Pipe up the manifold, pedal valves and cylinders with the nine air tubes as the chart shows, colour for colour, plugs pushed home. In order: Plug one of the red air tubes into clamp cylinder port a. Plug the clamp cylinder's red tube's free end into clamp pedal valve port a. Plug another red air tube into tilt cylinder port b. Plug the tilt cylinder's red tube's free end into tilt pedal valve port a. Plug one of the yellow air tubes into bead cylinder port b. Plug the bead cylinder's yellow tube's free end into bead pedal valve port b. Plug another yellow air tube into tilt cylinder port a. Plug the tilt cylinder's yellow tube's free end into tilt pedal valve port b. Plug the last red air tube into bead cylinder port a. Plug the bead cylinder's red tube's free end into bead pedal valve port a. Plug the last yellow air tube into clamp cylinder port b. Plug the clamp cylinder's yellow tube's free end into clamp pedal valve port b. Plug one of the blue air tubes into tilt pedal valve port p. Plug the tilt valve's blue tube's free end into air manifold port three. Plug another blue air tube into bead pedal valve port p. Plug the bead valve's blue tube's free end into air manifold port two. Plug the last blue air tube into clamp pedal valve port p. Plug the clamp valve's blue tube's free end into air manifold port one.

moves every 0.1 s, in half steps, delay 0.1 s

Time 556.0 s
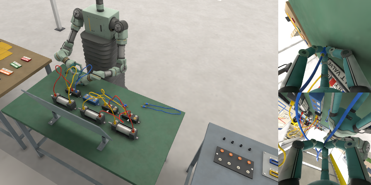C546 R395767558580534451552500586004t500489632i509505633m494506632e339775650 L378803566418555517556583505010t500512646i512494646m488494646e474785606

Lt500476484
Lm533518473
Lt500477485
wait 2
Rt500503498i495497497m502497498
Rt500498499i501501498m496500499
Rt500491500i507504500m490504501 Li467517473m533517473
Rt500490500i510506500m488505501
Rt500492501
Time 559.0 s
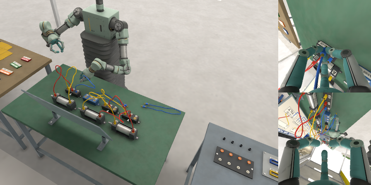C546 R355728578554560441574499567027t500478633i519511632m481510632e303744656 L395785554439579498574559531009t500511645i512494646m488493646e485773585

R482470511504506505500 L567490398498440457500e496434426
L543502384498448463500e471448440
L517510383497460474500e450462456
L501514398497472480500i465515472
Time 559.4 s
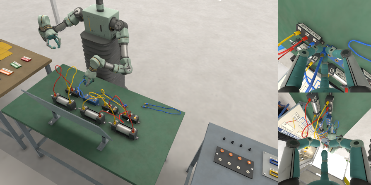C546 R350722580548564440578500563027t500478633i519511632m481510632e299737655 L408783539463591482573541555009t500511645i512494646m488493646e487763573

L494514419496482487500
L495510445498488492500
L498504469
hold
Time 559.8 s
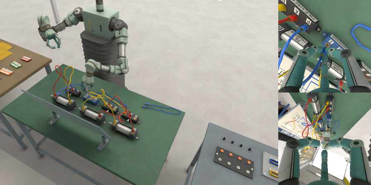C546 R350722580548564440578500563027t500478633i519511632m481510632e299737655 L408786525473594478569535564009t500511645i512493646m488493646e480759569

hold
L500496500498500501500
hold
hold
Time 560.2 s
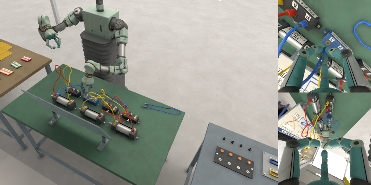C546 R350722580548564440578500563027t500478633i519511632m481510632e299737655 L408787522475594477568534565009t500511645i512493646m488493646e479759569

Lt500478486i465516471m535516472
hold
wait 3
R504498501
hold
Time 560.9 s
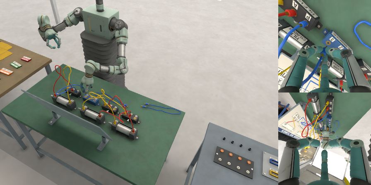C546 R350722580548564440578500563027t500478633i519511632m481510632e299737655 L408787522475594476568535565009t500511645i512493646m488493646e479759569

hold
hold
hold
L502512499
L501528498499500498500
